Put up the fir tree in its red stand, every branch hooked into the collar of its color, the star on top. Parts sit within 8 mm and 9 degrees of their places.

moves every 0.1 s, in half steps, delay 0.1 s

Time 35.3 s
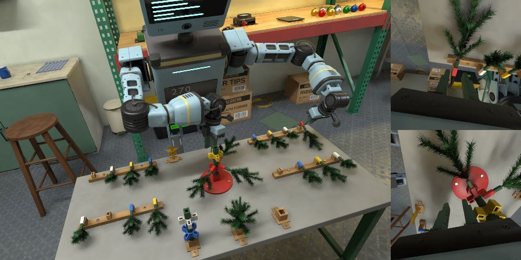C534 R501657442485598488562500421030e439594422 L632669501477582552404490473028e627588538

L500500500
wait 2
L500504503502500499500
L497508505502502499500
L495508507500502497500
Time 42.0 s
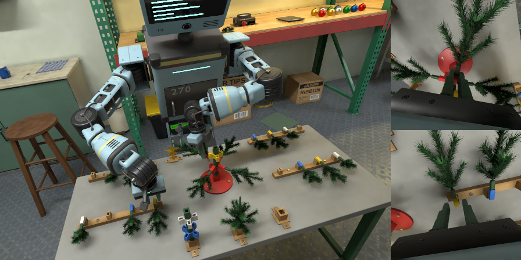C534 R442674392493597524403499476030e390602428 L497658434515598491552500585011e563587452

R500508500 L509504495
R500508500502500499500 L509504495503500503500
R500508500 L509504495
R501506502 L507504496501498502500
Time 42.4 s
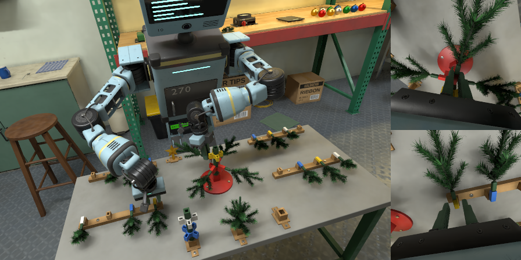C534 R442675392493597525403499476030e390603428 L499659433514599492552500585011e565588452

R501506502 L506506498501498502500
R500508500 L504510499
R500508500 L502512499
R500508500 L500512500
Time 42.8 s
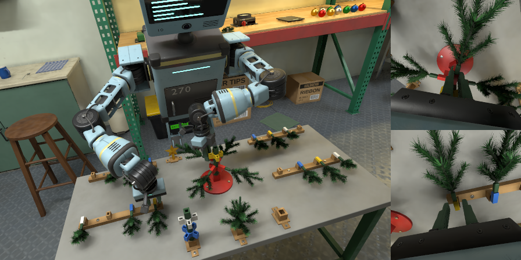C534 R442677393493597525403500476030e391603429 L500661433513599493551499586011e566589453

R500508500 L498510501
R500508500 L500512500
R500506500 L502512499
R500506500 L502512499
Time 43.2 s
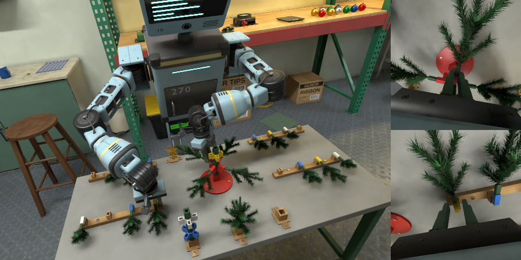C534 R442679393493597525403499476030e391604429 L499663433513599493551499586011e566590453

R500506500 L502512499
L502512499
L502508499
L502504499
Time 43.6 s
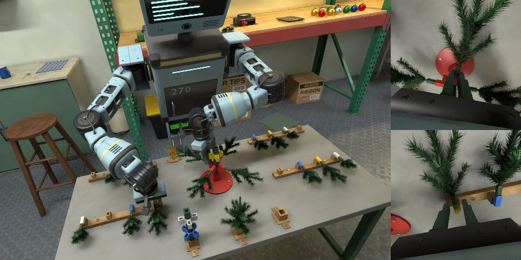C534 R442680393493597525403499476030e391605429 L499666433513599493551499586011e566592453

hold
hold
R500500500500500500470 L502500499500500500519
hold
hold
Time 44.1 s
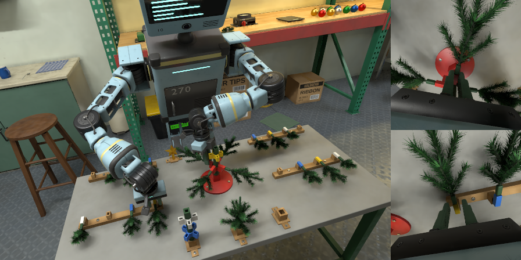C534 R442680393493597525403499476029e391605429 L499666433513599493551499586011e566592453

hold
R500498500
R500492500 L498492501
R500482500 L498482501
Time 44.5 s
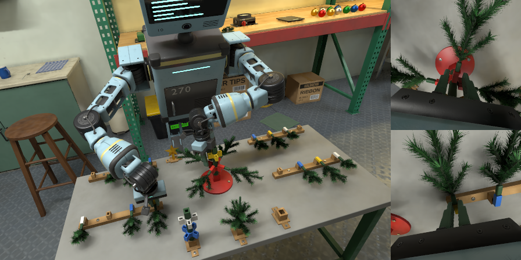C534 R442680393493597525403499476011e391605429 L500666433513599493551499586030e566592453

R500470500 L498470501
R501460502500502500500 L497464505
R509450505500510500500 L498458523499498498500
R521446514500522500500e492474496 L504456543499490498500e510470500
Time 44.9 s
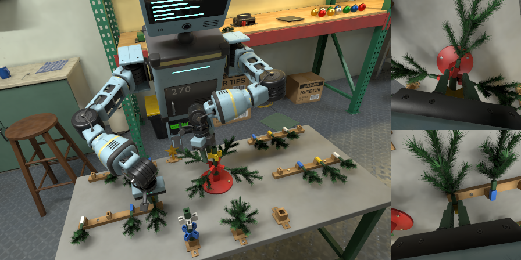C534 R442675393494597525403500477011e390602429 L499661433513599493551500586030e566589453

R540448527500538500500 L521464560499470498500
R556456537500550500500 L542474567499450498500
R564462541500556500500 L564486559500442497500
R568464542500558500500 L579494546500440497500
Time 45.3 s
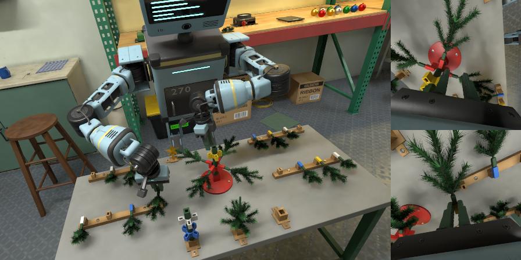C534 R450662398501597525400500504011e388598428 L504652445515599495532500595030e571585454

R568466542500558500500 L590500535500442497500
R567466544498558501500 L597502524500444497500e586496549
R567462544498558501500e515488493 L601506516500446497500e588494557
R567460541500558500500e520486489 L603508509502448499500e586498567
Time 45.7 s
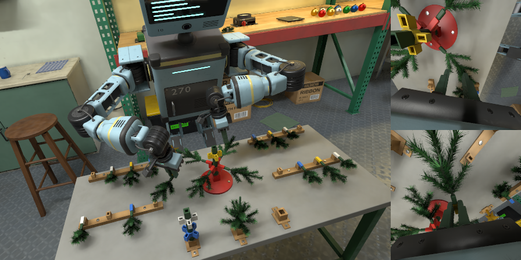C534 R466655407511597521411500546011e390598427 L523652453518598502487500599030e589585462

R567460541500556500500e527486489 L606510504502450499500e581500574
R565462542501556502500 L608512500502452496500e571502574
R563458539498556501500 L609510494502452496500e563498575
R559462537498556501500 L608514490502454499500e556498575
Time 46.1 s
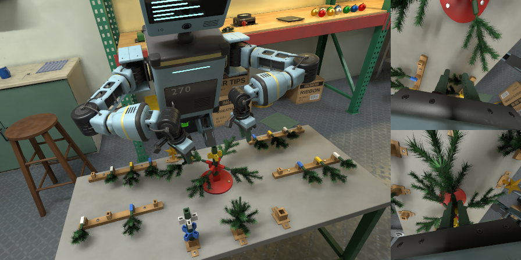C534 R481646416518597514439500579011e396595425 L546653454517598510451500587030e607585478

R548468530500548500500 L608514487502454499500
R537480524501538502500 L608514484500454497500
R525496515501526502500 L607516482500456497500
R515504509500514500500 L607516480502456499500
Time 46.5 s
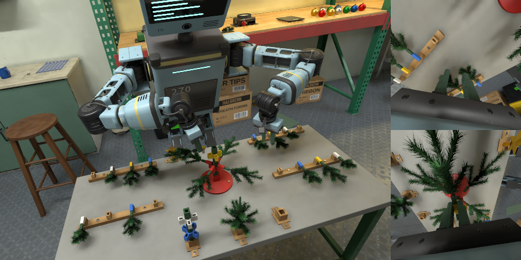C534 R492639423521598506471501596011e404592422 L571657451513598516423500564030e618585494

R505506503 L606518478502456499500
L605520477502456499500e508500519
L603524475502454499500
L599526473502452499500
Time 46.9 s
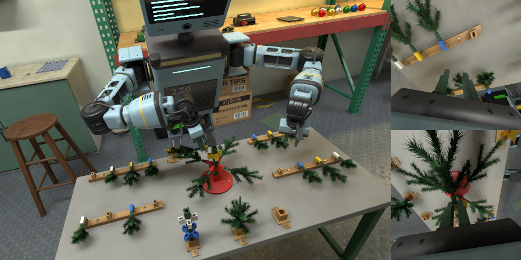C534 R494640424522598504477501597011e406593422 L594661446508597522406500534030e621586502

L596530476502452499500
L589532474502454499500
L570536479502458499500
L549536484502464499500
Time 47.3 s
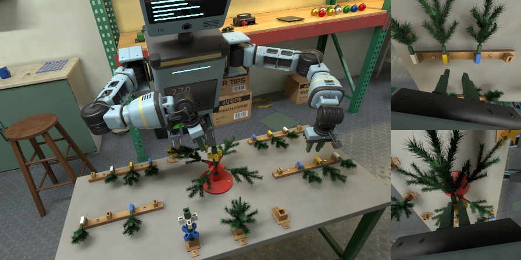C534 R494640424522598504477501597011e406593422 L616667440500597525400500498030e620589500

L525530490500474500500
L509520495500484500500
L502510499
L500504500
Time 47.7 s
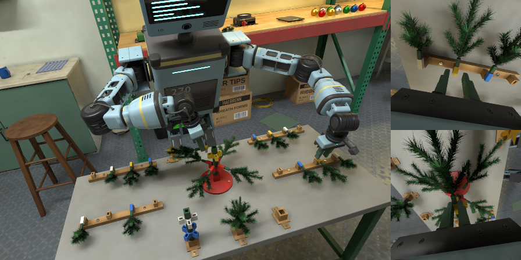C534 R494640424521598505477501597011e406593422 L623674438494597525403500477030e618593496

hold
hold
R503502500 L500502500
R506504501498500501500 L500504500
R508504504500500503500 L500508500
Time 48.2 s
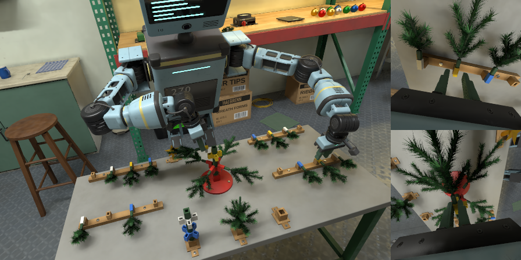C534 R494640424522598505477501597011e406593422 L623674438494597525403500476030e618594496

R510504502500500503500e516514500 L500508500500498500500e498496494
R510504502e515526503 L499508498
R510506502498500501500e515532503 L499506498
R508506501e515530503 L498508501
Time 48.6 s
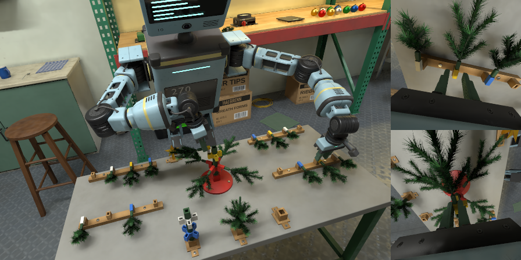C534 R496641425520598504477501597011e409596422 L623676438494597525403501476030e617593495

R506508501e508520504 L501508502
R500508500e503510503 L500508500
R500512500 L500508500
R500512500 L500508500
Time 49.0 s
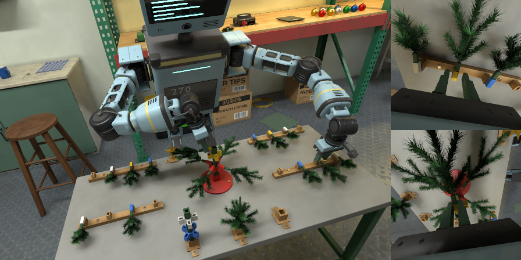C534 R497643425519598504477501597011e411600422 L623678438494597525403501476030e617594495

R500510500 L500508500
R500512500 L500508500
R500512500 L500508500
R500510500 L499508498
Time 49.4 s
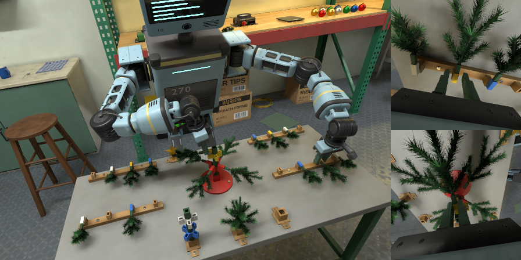C534 R497646425519598504477501597011e411602423 L623680438494597525403501476030e617595494

R500510500
R500510500
R500506500
hold
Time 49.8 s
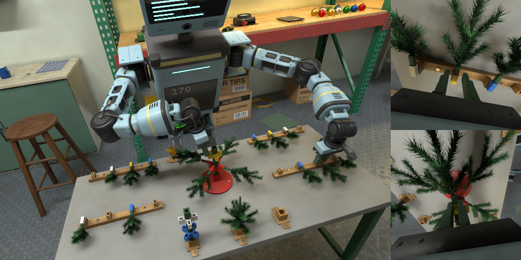C534 R497648425519598504477501597011e411603423 L623681438494597525403501476030e616596494

hold
R500500500501500502519 L500500500500500500470
hold
hold
hold
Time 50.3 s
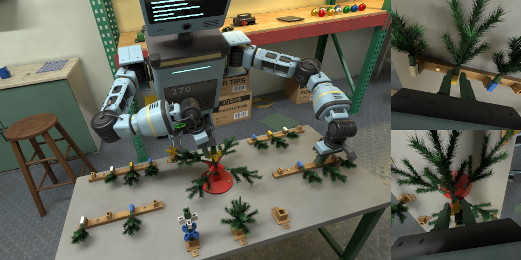C534 R497648425519598504477500597026e411603423 L623681438494597525403501476019e616596494

L500498500
R499492498 L500490500
R497480500 L500480500
R494470499 L500470500
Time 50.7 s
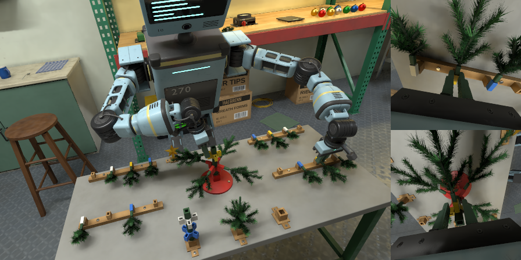C534 R497647425519598504477500597030e411603423 L623680438494597525403501476011e617595494

R490464500500496500500 L496458498
R477460503500484500500 L479442494
R456458510499470498500 L456434487
R427468521500458497500 L423436475499500498500e498470488
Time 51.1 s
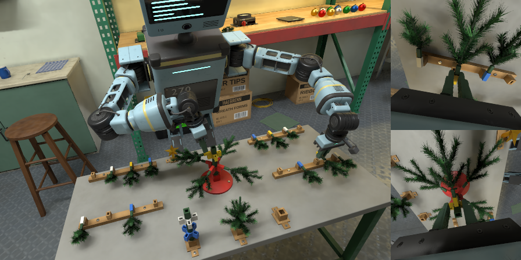C534 R496640425519598505474501597030e409599422 L622672438494597525403500475011e618591496

R402480526502450499500 L395442469e490472475
R390494530503448500500 L382450470e483480467
R389506531502450499500 L378458471500500500500e477486456
R387518533502450499500 L375466473
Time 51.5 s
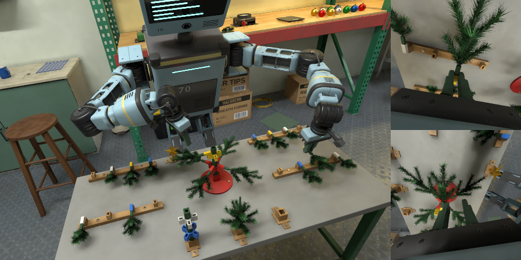C534 R475634431517598512440501580030e391596427 L600657431495597524403501476011e616586492

R389524531503450500500 L375468473499500498500
R390532530503452500500e407492563 L375470476
R390540530503452500500e410488571 L373472477e453488443
R392544529503452500500e418488577 L371474478498500501500e447488438
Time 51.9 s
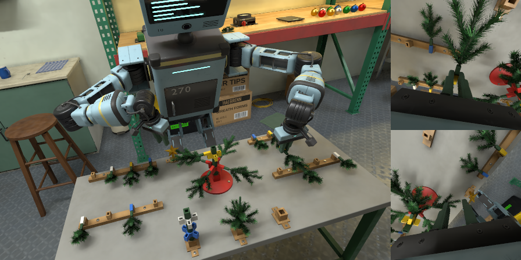C534 R451640438512598519415500552030e369596440 L572650426496597524403502475011e609584481

R393550528503454500500e428486579 L373474477497500500500e439490438
R398558527503454500500e437484577 L373476480e431492438
R401562524502454499500 L373476480e421490438
R407570525501456502500 L373476480
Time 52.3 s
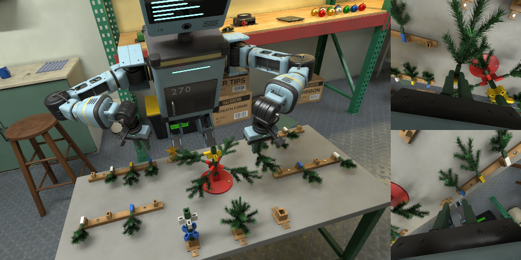C534 R427651445504597524402500519030e352593457 L543645421497597523403503476011e595582467

R414574521501458502500 L377478479497500500500
R431572517500462500500 L392486482
R450562512500468500500 L412490487
R474546506501478502500 L444500491
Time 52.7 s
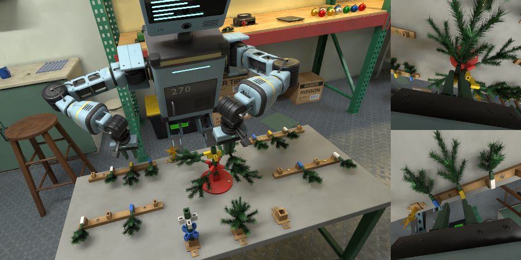C534 R408667450496597525401499487030e345590470 L517640417497598522403503476011e576581456

R491530502500488500500 L471508496e473498489
R500514500 L489506496
R500502500
hold
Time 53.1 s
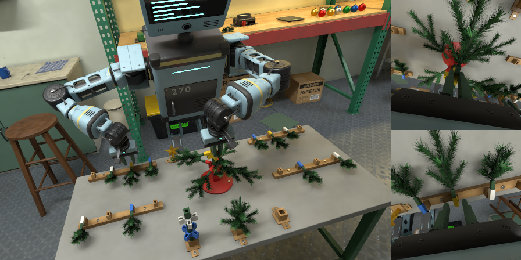C534 R404674451493597525403499476030e345591470 L508641416497598522403503475011e569580453

hold
L500502503
R500504500 L499504506
R500506500 L499504508
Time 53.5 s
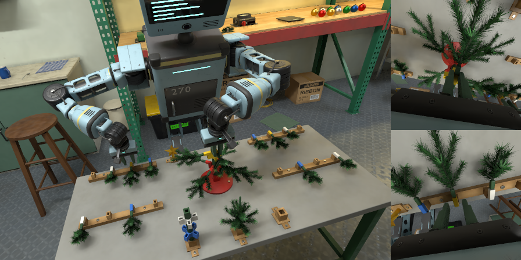C534 R404674451493597524403499476030e345591470 L508641416497598522403503475011e569580453

R500508500 L500504510
R502508499 L500504510
R503508500 L499506508
R500506500 L498506510497500500500
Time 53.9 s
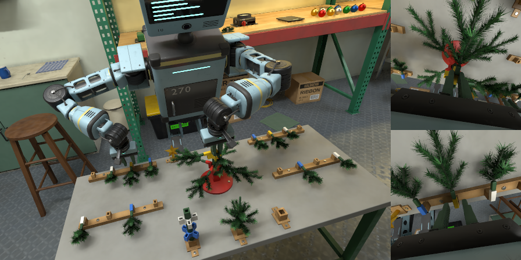C534 R404675451493597525403499476030e346592470 L508641418497598522403503475011e571581454

R500506500 L499506508
R500508500 L500506503
R500508500 L500510500
R500508500 L500512500
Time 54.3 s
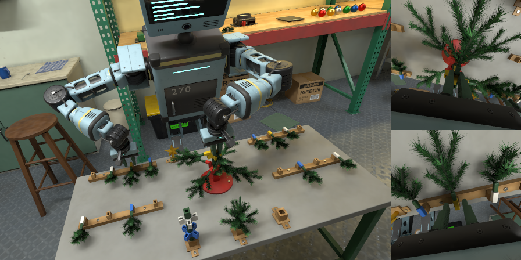C534 R405677451493597524403499476030e346593469 L508643420497598521403502475011e572582454

R500508500 L500512500
R500506500 L500512500
R500506500 L500512500
R500508500 L500510500
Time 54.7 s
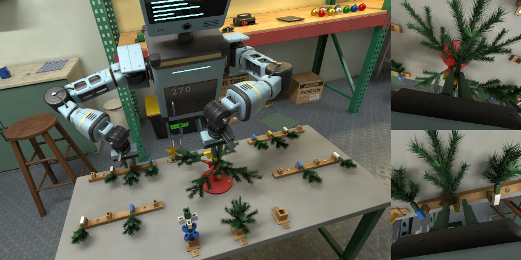C534 R405678451493597525403499476030e346593469 L508646420497598521403502475011e571583454

R500506500 L500510500
L500512500
L500510500
hold
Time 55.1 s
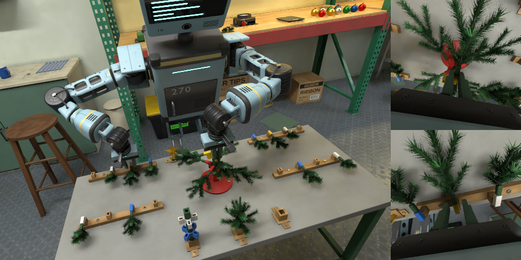C534 R405680451493597525403499476030e346594469 L508648420497598521403502475011e571585454

hold
R500500500501500502470 L500502500500500500519
hold
hold
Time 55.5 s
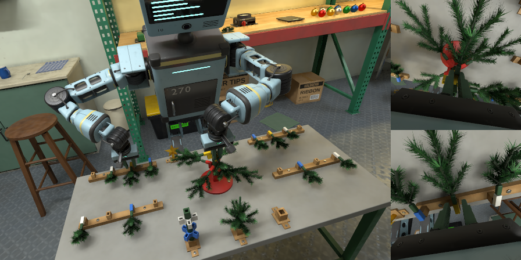C534 R404680451493597525403499476020e346594468 L508649420497598521403502475016e571585454

hold
R500498500 L500496500
R500490500 L500488500
R500478500 L500478497
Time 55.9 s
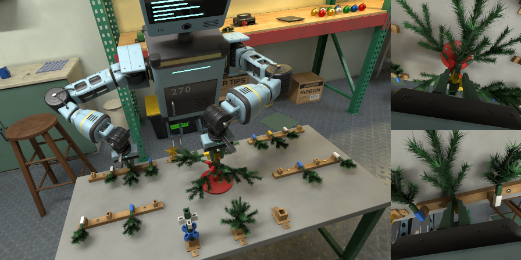C534 R405680451493597525403499476011e346594468 L508649420497598521403502476030e571585454

R500466500 L502470496
R502456496500494500500 L508464501
R503452487500478500500 L531464513e530474512
R508444475500462500500 L555476530
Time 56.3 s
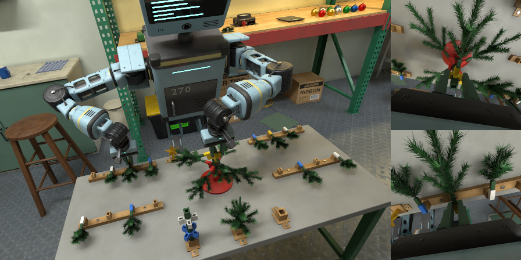C534 R405673450493597525403499475011e345591470 L509642419497598521403502475030e572582454

R518434459500452500500 L580498551
R526428450497444500500 L594520571
R532426451497442500500 L594532578e598510567
R539428456500442500500e536502442 L588540583e589512572
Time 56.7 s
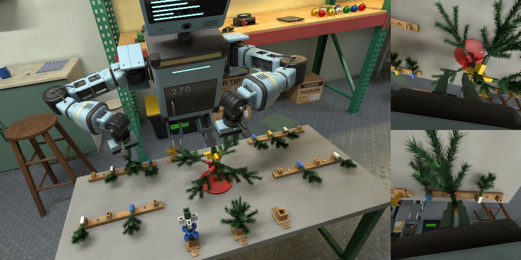C534 R408658442485597520418499443011e348592464 L525641430497598520403502475030e590580463

R542430460500440500500e540498439 L582542585e582516578
R547434466498440501500 L581544586503502500500e575518583
R554438474499440498500 L579544588e571518590
R557442482499438498500e550472441 L579544590503500500500e564516597
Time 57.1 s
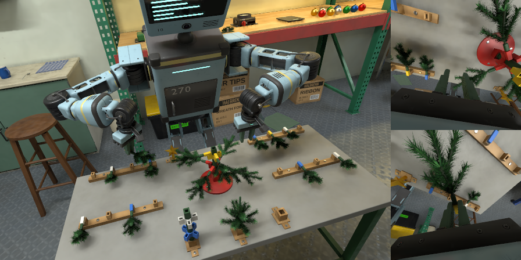C534 R418643433478597511452499413011e357592451 L544650449497598521403502476030e609584480

R561446489499438498500e551448443 L576540593504500502500e556514607
R566452495500438500500e555438447 L576538593e550510612
R569460503502438499500e559434452 L577538592503500500500e540506619
R572464506500438497500e561438458 L577538592e531502624
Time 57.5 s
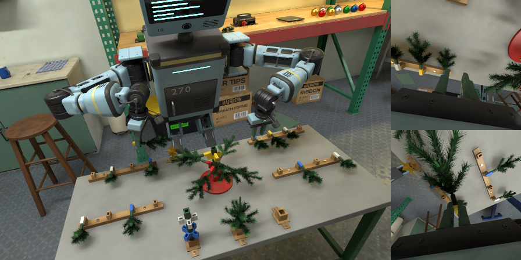C534 R432631430476597499498499400011e369583438 L561659469495597523403501476030e622587504

R576468511500438497500e563438464 L577536592504500502500
R578478514502438499500e572454465 L572534586
R582482515500440497500e574470468 L563534570
R584492517500440497500 L545534551503500500500
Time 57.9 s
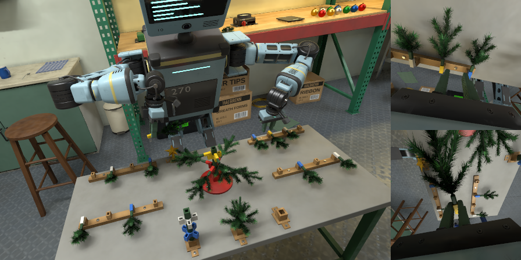C534 R446624431479597490539499408011e383570429 L576666487494597525403500476030e627586531

R585498516500438497500 L526528525
R586506517502440499500 L510522510
R589512518502440499500 L504510502
R591520516502440496500
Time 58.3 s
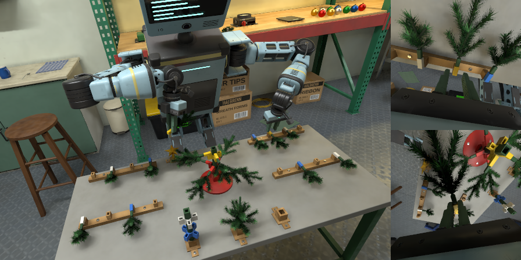C534 R467623435487597482580499440011e401568423 L585674496494596526403500476030e627586539

R588526513502442496500e572514490
R586534510502442499500e569516493
R585542506502442499500e563524495
R577544502502446496500
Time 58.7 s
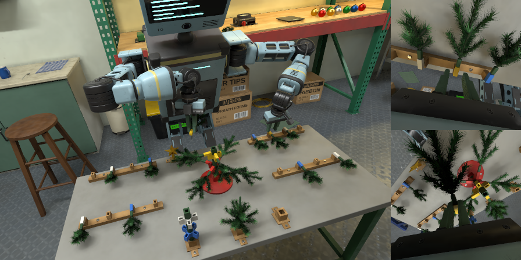C534 R485627438496598479597499476011e418572420 L585674496494596526403500476030e627586539

R560542498500452497500e536540499
R540536496502462499500e520538499
R523526497502476499500
R510516497499488498500
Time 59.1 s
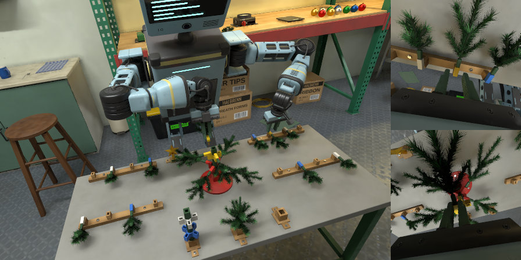C534 R501638438505598481598498518011e427579420 L585674496494596526403500476030e627586539

hold
hold
hold
hold
R500502497501500502500 L500504500
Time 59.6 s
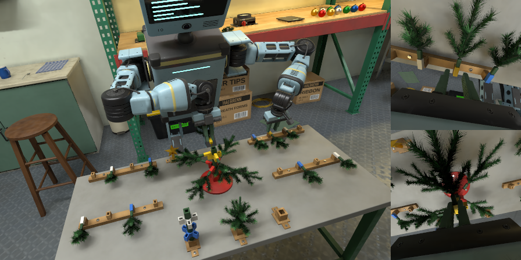C534 R502640437507598480597498524011e428581420 L585674496494596526403500476030e627586539

R502504493 L500508500
R502504490 L499508498
R504502489 L499508498
R504502489503500500500 L498508501
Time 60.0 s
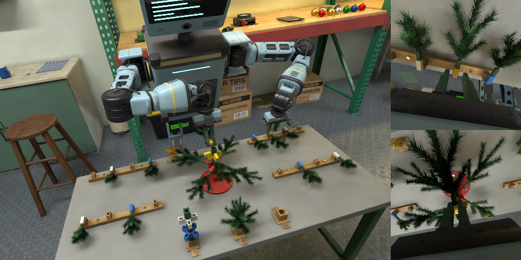C534 R503640436506598481597498524011e428581420 L585675496494596526403500476030e627587539

R504504492 L498508501
R502506493 L500508500
R500510497 L500508500
R500510500 L500508500
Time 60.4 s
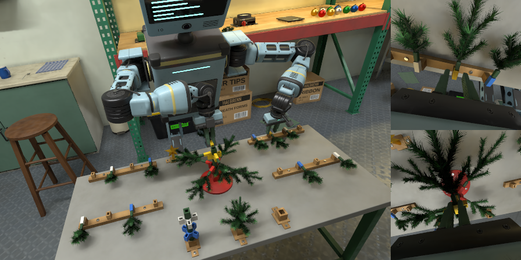C534 R503641434506598482597498524011e428582420 L585677496494596526403500476030e627587538

R501510502 L500508500
R501510502 L500508500
R500512500 L500508500
R500512500 L500506500
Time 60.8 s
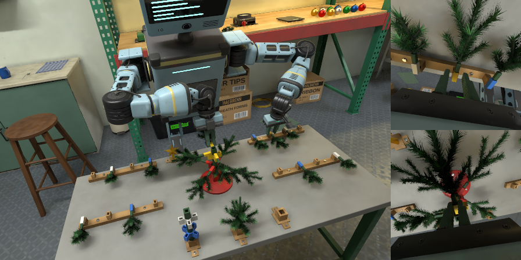C534 R503644434506598482597498524011e428583420 L585679496494596526403500476030e627588537

R500512500 L500506500
R500510500 L500506500
R500510500
R500508500
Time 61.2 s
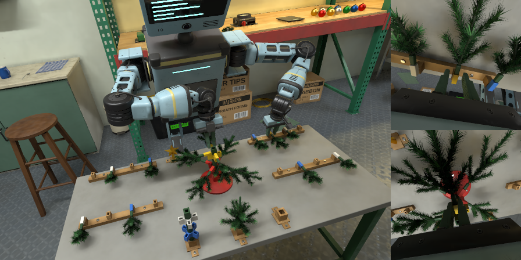C534 R503646434506598482597498524011e428585420 L585680496494596526403500476030e627588536

hold
hold
R500502500500500500519 L500500500498500501470
hold
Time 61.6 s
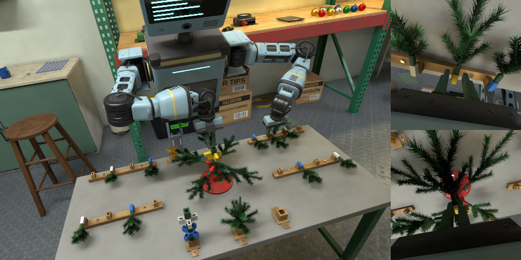C534 R503647434506598482597498524011e428585420 L585680496494596526403500476030e627588536

hold
hold
R500496500 L499496498
R498488501 L499490498
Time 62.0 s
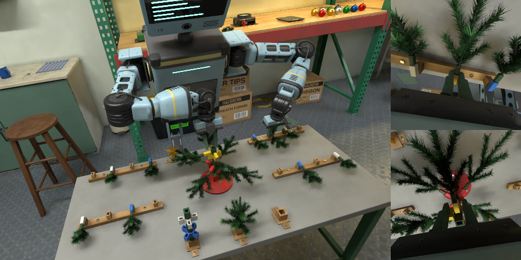C534 R503647434506598482597498524030e428585420 L585680496493597525403499476011e627588537

R500480503 L500480500
R500472503 L500468500
R497466503501504502508 L497458497500494500500
R495466494504520502500 L487452487500482500500
